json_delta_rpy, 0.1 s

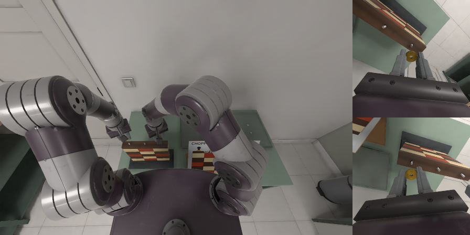R 319 92 342, 0 0 -100, -44 90 0, 27. L 316 267 343, -1 0 -100, -44 90 0, 26. Base. Head 0 54. Camera 14 2 947, 58 0 -81, 0 -100 0

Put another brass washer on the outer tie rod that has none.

{"right": {"position": {"x": -1.3, "y": -0.2, "z": -7.8}, "grip": 0.00}, "left": {"position": {"x": -1.3, "y": -0.2, "z": -7.9}, "grip": 0.00}}
